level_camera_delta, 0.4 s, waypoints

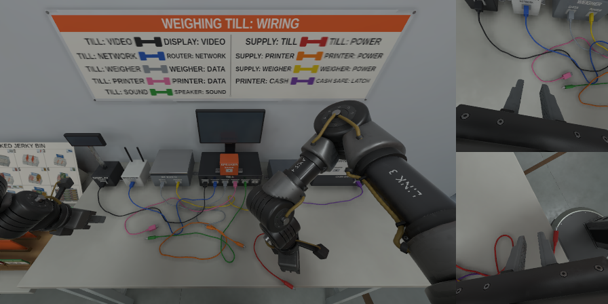R 207 611 175, 40 91 -9, -24 1 -97, 22. L -424 537 274, 7 91 41, 99 0 -17, 30. Base. Head 0 42. Camera 687, 0 67 74, 100 0 0

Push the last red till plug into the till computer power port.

R457518470499532501500 L501500500501499499500 B500500501
